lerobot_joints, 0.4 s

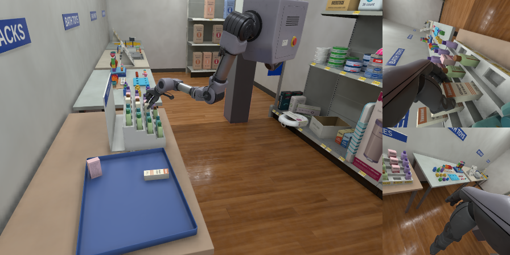R joints 24 37 132 -142 110 -155, 433 -248 468, 0 0 -100, 100 0 0, 96, tips 15 -12 123, 26 105 124, 5 106 125, -16 106 122, -40 102 103. L joints 16 -3 77 -10 -42 -41, 616 290 186, 32 49 -81, -84 54 -1, 36, tips 15 -19 124, 23 -70 125, 5 -71 125, -12 -42 56, -28 -40 51. Torso joints 756. Base. Camera -573 1117 742, 62 -64 -44, -71 -71 3
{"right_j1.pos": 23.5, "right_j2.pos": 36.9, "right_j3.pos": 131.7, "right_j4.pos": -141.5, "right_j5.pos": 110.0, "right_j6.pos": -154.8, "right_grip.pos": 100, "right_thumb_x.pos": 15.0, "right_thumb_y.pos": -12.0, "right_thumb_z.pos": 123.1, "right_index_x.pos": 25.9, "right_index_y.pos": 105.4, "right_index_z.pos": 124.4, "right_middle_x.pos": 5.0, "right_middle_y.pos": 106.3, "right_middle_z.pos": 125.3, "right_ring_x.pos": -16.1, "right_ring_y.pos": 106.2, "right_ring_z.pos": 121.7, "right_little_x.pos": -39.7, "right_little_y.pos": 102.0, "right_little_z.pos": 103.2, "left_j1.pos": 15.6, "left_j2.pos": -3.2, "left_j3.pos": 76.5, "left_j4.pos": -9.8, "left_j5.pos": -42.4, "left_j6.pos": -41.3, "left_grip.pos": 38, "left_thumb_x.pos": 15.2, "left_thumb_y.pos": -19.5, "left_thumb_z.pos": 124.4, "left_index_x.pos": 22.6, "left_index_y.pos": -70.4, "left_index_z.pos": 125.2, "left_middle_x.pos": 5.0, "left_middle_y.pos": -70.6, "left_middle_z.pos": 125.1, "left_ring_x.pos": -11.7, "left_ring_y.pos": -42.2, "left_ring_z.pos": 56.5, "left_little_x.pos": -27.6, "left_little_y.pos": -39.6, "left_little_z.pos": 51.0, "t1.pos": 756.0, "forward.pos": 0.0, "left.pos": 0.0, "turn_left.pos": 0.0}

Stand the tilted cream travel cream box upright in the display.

{"right_j1.pos": 23.5, "right_j2.pos": 36.9, "right_j3.pos": 131.7, "right_j4.pos": -141.5, "right_j5.pos": 110.0, "right_j6.pos": -154.8, "right_grip.pos": 100, "right_thumb_x.pos": 15.0, "right_thumb_y.pos": -12.0, "right_thumb_z.pos": 123.1, "right_index_x.pos": 25.9, "right_index_y.pos": 105.4, "right_index_z.pos": 124.4, "right_middle_x.pos": 5.0, "right_middle_y.pos": 106.3, "right_middle_z.pos": 125.3, "right_ring_x.pos": -16.1, "right_ring_y.pos": 106.2, "right_ring_z.pos": 121.8, "right_little_x.pos": -39.7, "right_little_y.pos": 102.0, "right_little_z.pos": 103.2, "left_j1.pos": 15.6, "left_j2.pos": -3.1, "left_j3.pos": 74.1, "left_j4.pos": -10.1, "left_j5.pos": -40.0, "left_j6.pos": -40.7, "left_grip.pos": 23, "left_thumb_x.pos": 16.0, "left_thumb_y.pos": -31.6, "left_thumb_z.pos": 121.8, "left_index_x.pos": 21.6, "left_index_y.pos": -63.0, "left_index_z.pos": 123.6, "left_middle_x.pos": 5.0, "left_middle_y.pos": -64.3, "left_middle_z.pos": 123.3, "left_ring_x.pos": -11.6, "left_ring_y.pos": -42.2, "left_ring_z.pos": 56.4, "left_little_x.pos": -27.4, "left_little_y.pos": -39.7, "left_little_z.pos": 51.0, "t1.pos": 756.0, "forward.pos": 0.0, "left.pos": 0.0, "turn_left.pos": 0.0}
